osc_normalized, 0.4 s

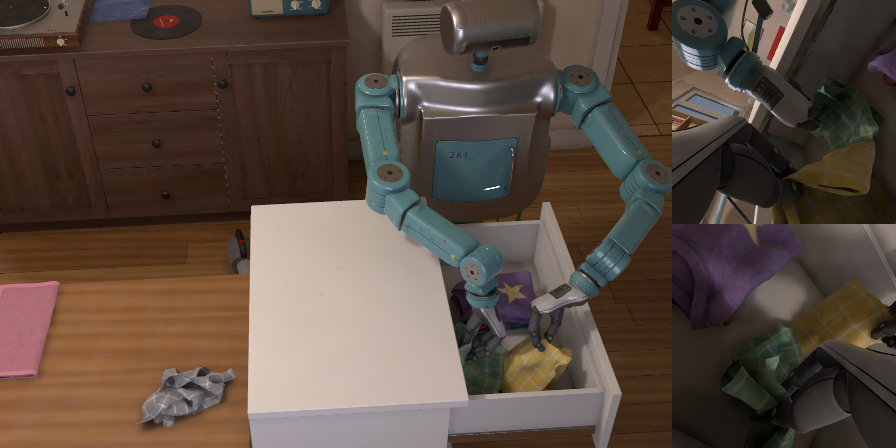R 637 -83 106, 16 -55 -82, 16 84 -53, 0, tips 14 36 126, 21 49 125, 3 49 126. L 673 61 160, 41 -18 -89, -15 95 -26, 0, tips 15 -37 126, 21 -50 126, 4 -49 125. Base. Camera 1959 -393 1600, -76 2 -65, 4 100 -2

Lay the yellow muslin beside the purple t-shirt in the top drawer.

[0.002, -0.031, -0.047, -0.103, 0.027, 0.000, 0.99, 0.000, 0.000, 0.000, 0.000, 0.000, 0.000, 0.000, 0.000, 0.000, 0.014, 0.012, -0.014, 0.000, 0.000, 0.000, 1.00, 0.000, 0.000, 0.000, 0.000, 0.000, 0.000, 0.000, 0.000, 0.000, 0.000, 0.000, 0.000]
